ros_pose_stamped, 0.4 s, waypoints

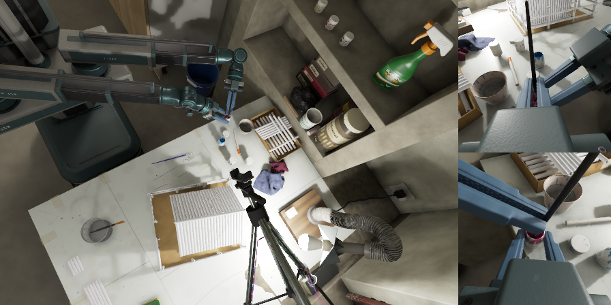R 493 576 21, 40 65 -64, 85 -52 -1, 29. L 491 581 70, 72 -54 -43, -61 -79 -1, 6. Camera 810 118 1075, -15 34 -93, 52 83 22
right_pose: {position: {x: 0.4927, y: 0.5759, z: 0.0208}, orientation: {x: -0.792, y: -0.441, z: -0.367, w: 0.209}}
right_gripper: {position: 0.0287}
left_pose: {position: {x: 0.4910, y: 0.5806, z: 0.0703}, orientation: {x: 0.801, y: -0.274, z: 0.505, w: 0.167}}
left_gripper: {position: 0.0058}

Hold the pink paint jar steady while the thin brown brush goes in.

right_pose: {position: {x: 0.4917, y: 0.5759, z: 0.0206}, orientation: {x: -0.790, y: -0.443, z: -0.371, w: 0.207}}
right_gripper: {position: 0.0233}
left_pose: {position: {x: 0.4927, y: 0.5796, z: 0.0663}, orientation: {x: 0.803, y: -0.274, z: 0.503, w: 0.167}}
left_gripper: {position: 0.0000}
